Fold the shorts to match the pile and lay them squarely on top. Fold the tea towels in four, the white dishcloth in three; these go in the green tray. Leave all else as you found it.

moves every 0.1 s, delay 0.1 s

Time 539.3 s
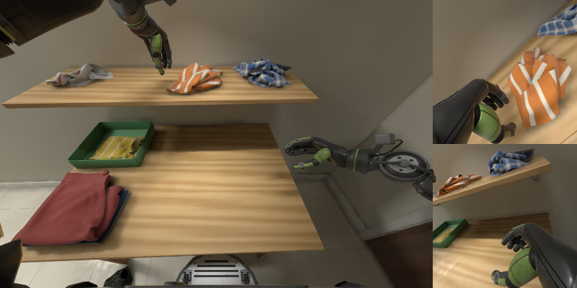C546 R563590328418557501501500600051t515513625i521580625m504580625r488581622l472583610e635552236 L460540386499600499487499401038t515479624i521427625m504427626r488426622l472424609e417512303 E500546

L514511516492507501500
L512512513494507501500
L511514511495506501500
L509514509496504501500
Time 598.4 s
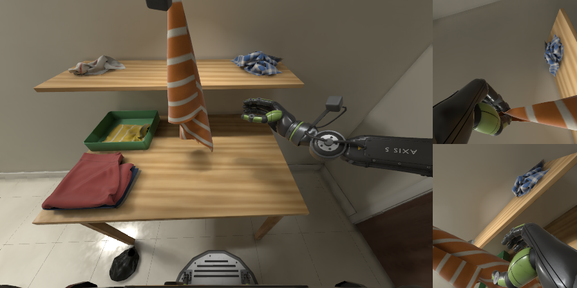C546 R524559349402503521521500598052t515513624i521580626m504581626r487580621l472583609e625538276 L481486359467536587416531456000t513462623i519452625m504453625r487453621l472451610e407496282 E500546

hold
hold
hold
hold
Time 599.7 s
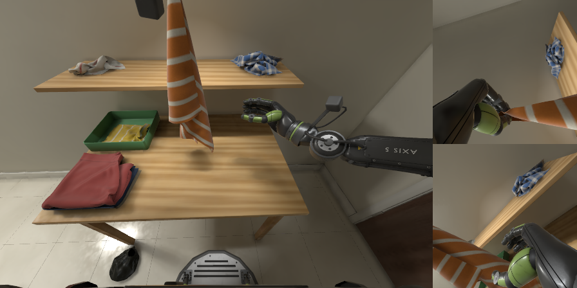C546 R524559349402503521521500598052t515513624i521580626m504581626r487580621l472583609e625538276 L481487359473532591413531463000t513462623i519452625m504453625r487453621l472451610e403499282 E500546

L499500498504507501500
L499500498504507501500e489507497
L498500499504507501500
L498500499504508501500
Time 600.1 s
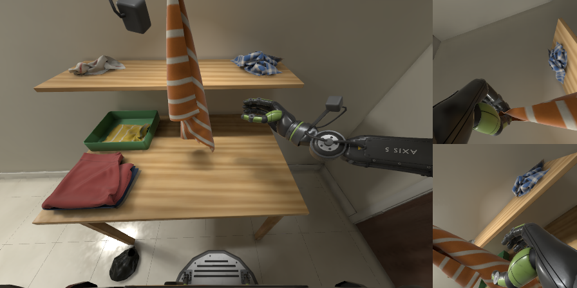C546 R524559349402503521521500598052t515513624i521580626m504581626r487580621l472583609e625538276 L481487359482526595409531474000t513462623i519452625m504454625r487453621l472451610e399502282 E500546

L498500498504508501500
L497501498505508501500
L498501498505508501500
L498501498505508501500
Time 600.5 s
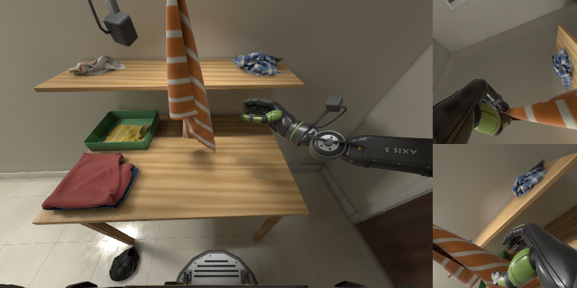C546 R524559349402503521521500598052t515513624i521580626m504581626r487580621l472583609e625538276 L481487359492520598406531486000t513462623i519452625m504454625r487453621l472451610e395506281 E500546

L498500499505509501500
L498500499505509501500
L497500499505509501500
L498501499505509501500
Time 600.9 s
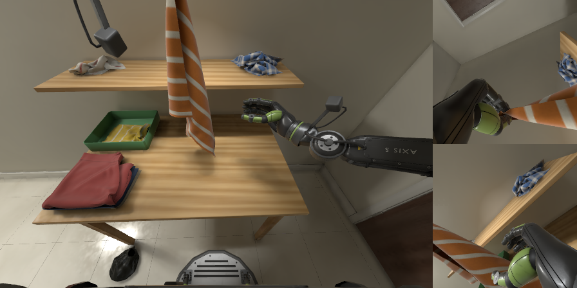C546 R524559349402503521521500598052t515513624i521580626m504581626r487580621l472583609e625538276 L481488359506512599405530502000t513462623i519453625m504454625r487453621l472451610e390512281 E500546

L498501499504509501500
L498501499504508502500
L499500498505508502500
L500501498505509502500
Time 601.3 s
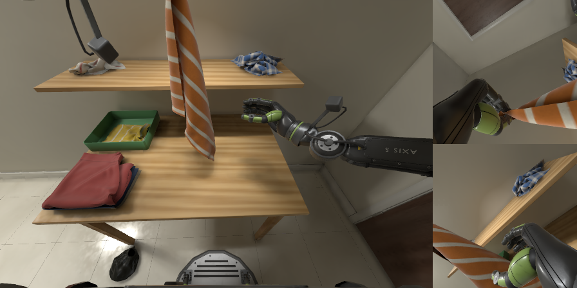C546 R524559349402503521521500598052t515513624i521580626m504581626r487580621l472583609e625538276 L481489359519505598405526517000t513462623i519453625m504454625r487453621l472451610e387514279 E500546

L498500499504508501500
L497499500504507500500
L498500500504507501500e497518511
L499500500504507501500
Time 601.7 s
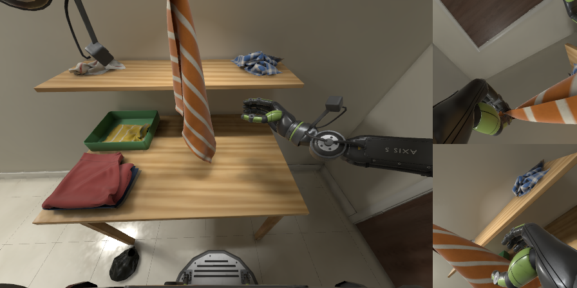C546 R524559349402503521521500598052t515513624i521580626m504581626r487580621l472583609e625538276 L481489359530500595407524530000t513462624i519453624m504454625r487453621l472451610e386518280 E500546

L499499499505506501500
L499501499504506501500
L499500498504506501500
L499499498504506501500
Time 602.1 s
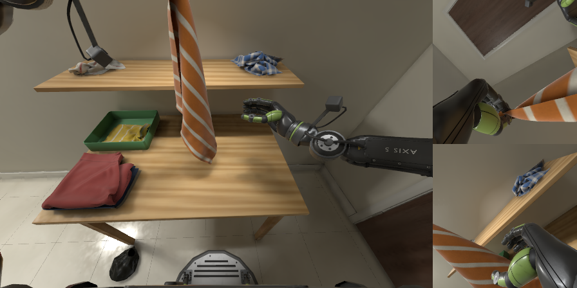C546 R524559349402503521521500598052t515513624i521580626m504581626r487580621l472583609e625538276 L481489359539495592410520540000t512463624i519453624m504454625r487453621l472451610e386529286 E500546

L499499498504506501500
hold
hold
hold
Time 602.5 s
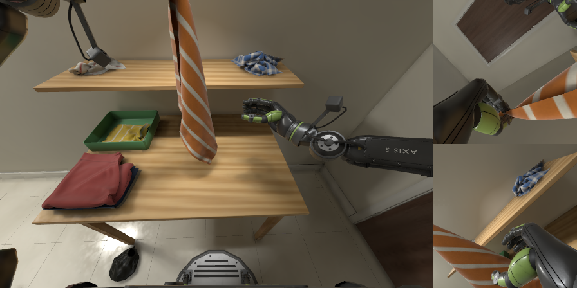C546 R524559349402503521521500598052t515513624i521580626m504581626r487580621l472583609e625538275 L481489359545491589413518546000t512463624i519453624m504454625r487453621l472451610e386534289 E500546

hold
hold
hold
L501499499
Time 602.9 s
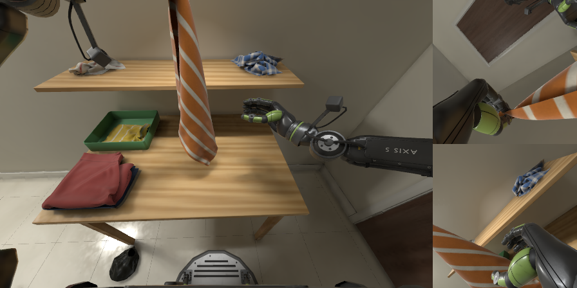C546 R524559349402503521521500598052t515513624i521580626m504581626r487580621l472583609e625538276 L481489359545491589413517546000t512463624i519453624m504454625r487453621l472451610e386534289 E500546

hold
hold
hold
hold
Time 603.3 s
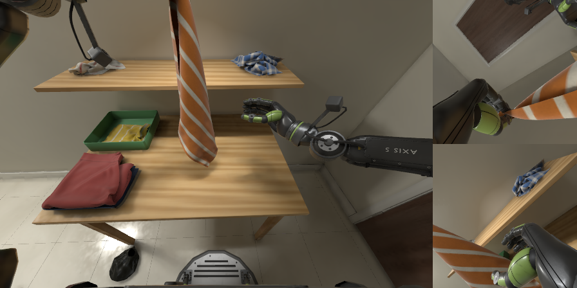C546 R524559349402503521521500598052t515513624i521580626m504581626r487580621l472583609e625538276 L481489359545492589413517546000t512463624i519453624m504454625r487453621l472451610e386534289 E500546

hold
hold
L500499499
hold
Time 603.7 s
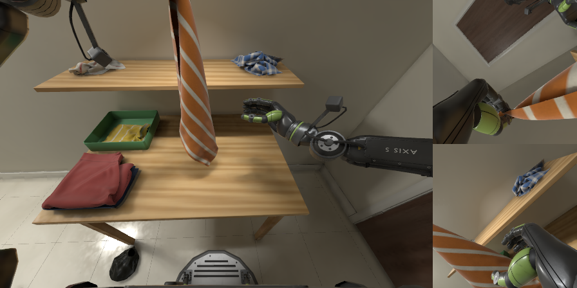C546 R524559349402503521521500598052t515513624i521580626m504581626r487580621l472583609e625538276 L481489359545492589413517546000t512463624i519453624m504454625r487453621l472451610e386534289 E500546

hold
hold
hold
hold
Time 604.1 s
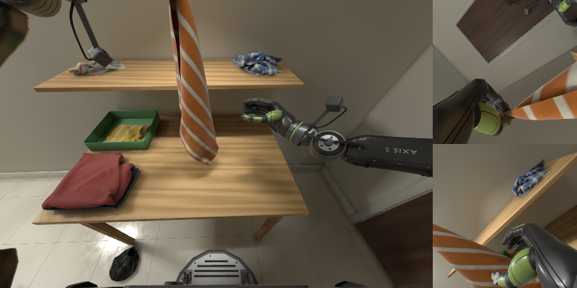C546 R524559349402503521521500598052t515513624i521580626m504581626r487580621l472583609e625538276 L481489359545492589413517546000t512463624i519453624m504454625r487453621l472451610e386534290 E500546

hold
hold
hold
hold
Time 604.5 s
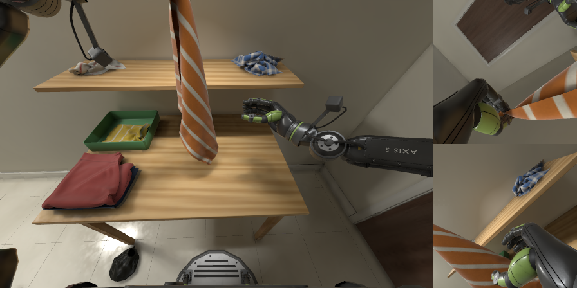C546 R524559349402503521521500598052t515513624i521580626m504581626r487580621l472583609e625538276 L481489359545492589413518546000t512463624i519453624m504454625r487453621l472451610e387534290 E500546

hold
hold
hold
hold
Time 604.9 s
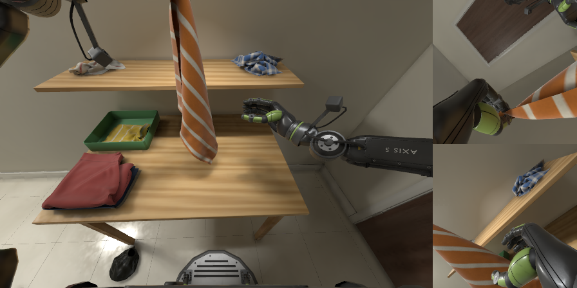C546 R524559349402503521521500598052t515513624i521580626m504581626r487580621l472583609e625538276 L481489359545492589413517546000t512463624i519453624m504454625r487453621l472451610e387534290 E500546

hold
hold
hold
hold
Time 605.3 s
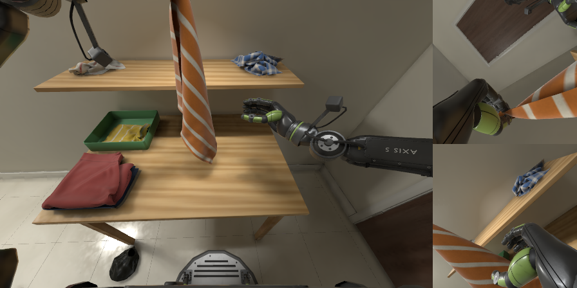C546 R524559349402503521521500598052t515513624i521580626m504581626r487580621l472583609e625538276 L481489359545492589413517546000t512463624i519453624m504454625r487453621l472451610e387534290 E500546

hold
hold
hold
hold
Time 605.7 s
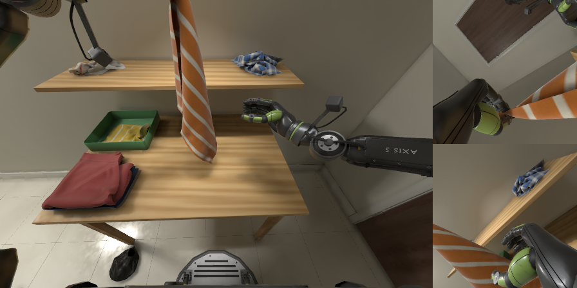C546 R524559349402503521521500598052t515513624i521580626m504581626r487580621l472583609e625538276 L481489359545492589413517546000t512463624i519453624m504454625r487453621l472451610e387534290 E500546

hold
hold
hold
hold
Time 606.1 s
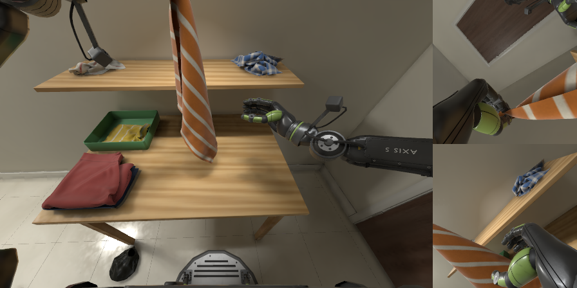C546 R524559349402503521521500598052t515513624i521580626m504581626r487580621l472583609e625538276 L481489359545492589413517546000t512463624i519453624m504454625r487453621l472451610e387534290 E500546

hold
hold
hold
hold
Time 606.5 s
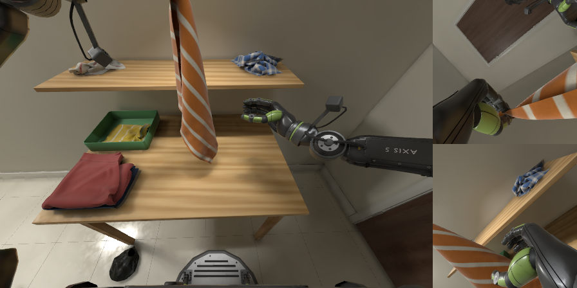C546 R524559349402503521521500598052t515513624i521580626m504581626r487580621l472583609e625538276 L481489359545492589413517546000t512463624i519453624m504454625r487453621l472451610e387534290 E500546

hold
hold
hold
hold
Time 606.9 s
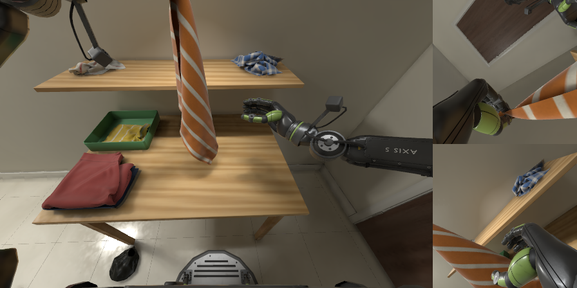C546 R524559349402503521521500598052t515513624i521580626m504581626r487580621l472583609e625538276 L481489359545492589413517546000t512463624i519453624m504454625r487453621l472451610e387534290 E500546

hold
hold
hold
hold
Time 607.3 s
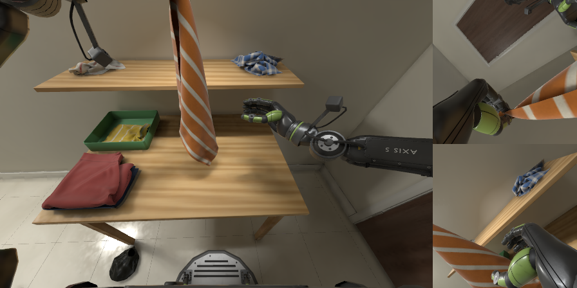C546 R524559349402503521521500598052t515513624i521580626m504581626r487580621l472583609e625538276 L481489359545492589413517546000t512463624i519453624m504454625r487453621l472451610e387534290 E500546

hold
hold
hold
hold
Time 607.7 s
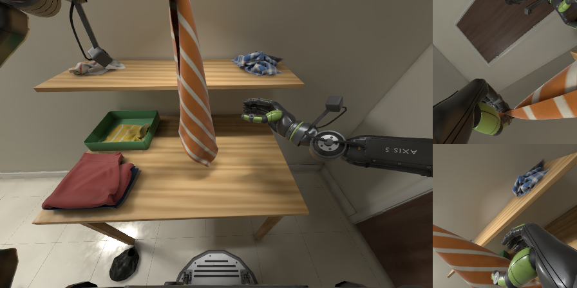C546 R524559349402503521521500598052t515513624i521580626m504581626r487580621l472583609e625538276 L481489359545492589413517546000t512463624i519453624m504454625r487453621l472451610e387534290 E500546

hold
hold
hold
hold
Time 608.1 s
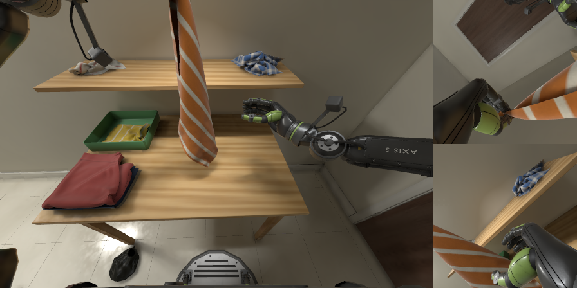C546 R524559349402503521521500598052t515513624i521580626m504581626r487580621l472583609e625538276 L481489359545492589413517546000t512463624i519453624m504454625r487453621l472451610e387534290 E500546

hold
hold
hold
hold
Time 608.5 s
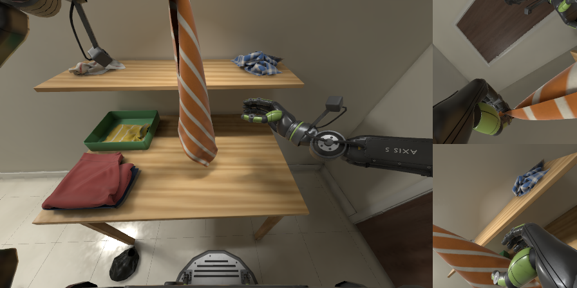C546 R524559349402503521521500598052t515513624i521580626m504581626r487580621l472583609e625538276 L481489359545492589413517546000t512463624i519453624m504454625r487453621l472451610e387534290 E500546

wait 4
Le502505504
L500499498e504511508
Le506515511
Le507517512
